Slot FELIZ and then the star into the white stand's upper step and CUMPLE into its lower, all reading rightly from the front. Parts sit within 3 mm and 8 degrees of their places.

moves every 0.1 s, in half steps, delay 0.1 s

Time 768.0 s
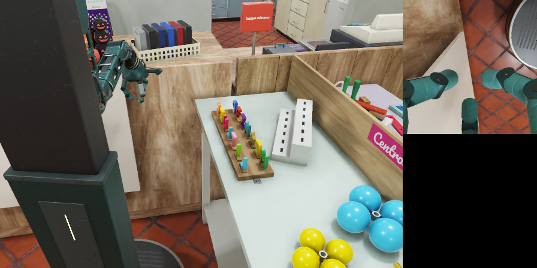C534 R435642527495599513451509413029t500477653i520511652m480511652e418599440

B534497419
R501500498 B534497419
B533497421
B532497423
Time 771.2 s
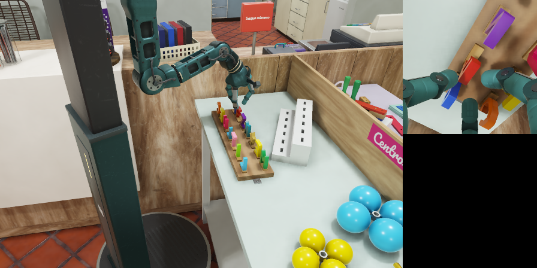C534 R532645518506599512402508482029t500477653i520511652m480511652e455599475

R498526499
R498520499
R500512500
hold
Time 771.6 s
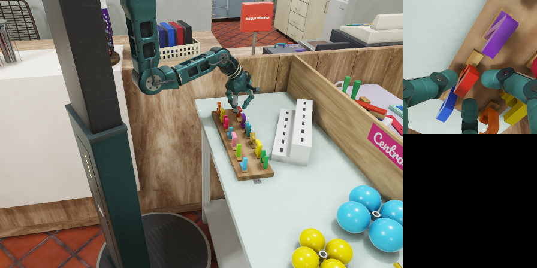C534 R532651518506599512402508482029t500477653i520511652m480511652e454599475

hold
hold
Rt500505500i496498500m504498500
hold
Rt500506500i496498500m504498500
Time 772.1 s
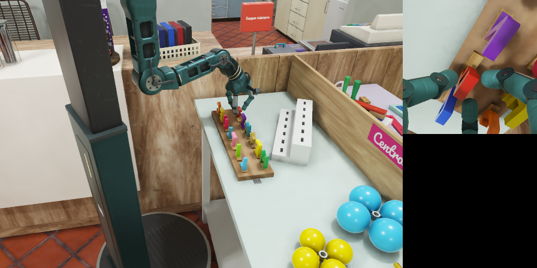C534 R533651518506599512402509482026t500479653i518511652m482511652e454599475

Rt500502500
Rt500504498i495497498m505497498
Rt500505497i494496497m506496497
R500498500t500506497
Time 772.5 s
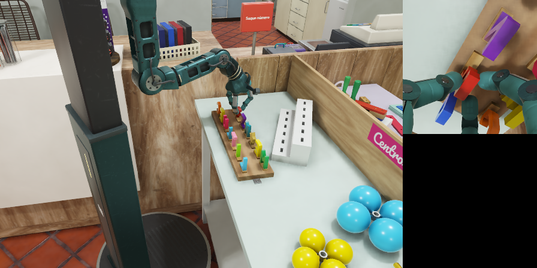C534 R533651518506599512402509482018t500483652i515509652m485509652e454599475

R500492500t500505498
R500482500
R500470500
R518458503500504500500
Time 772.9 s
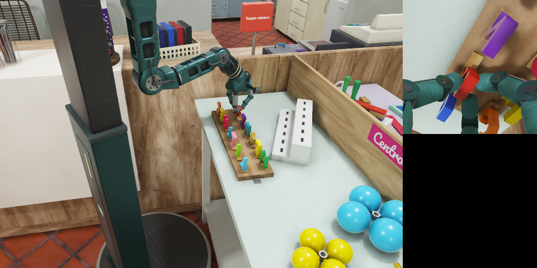C534 R532649518506599512402509482015t500483652i513508651m487508651e454599475

R548446504500510500500
R578442508499516502500
R595450510499520502500
R604458511499522502500
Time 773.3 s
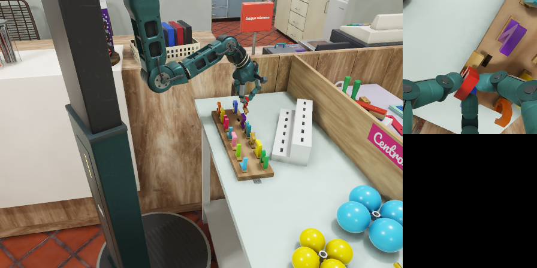C534 R541639519507599511401508488015t500483652i513508651m487508651e464599480

R605464510499522502500
R605468510500522500500
R606470508500522500500
R608474509500522500500
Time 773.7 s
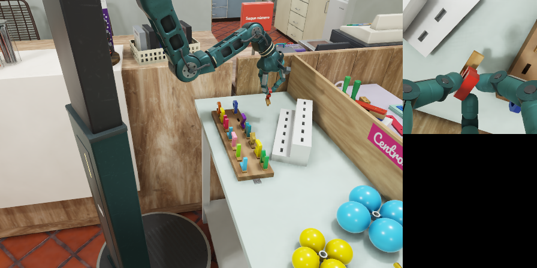C534 R567630522507599510400507507015t500483652i513508651m487508651e490591492

R609480512501522498500
R607488511499522497500
R602496510498522499500
R582508508500516500500
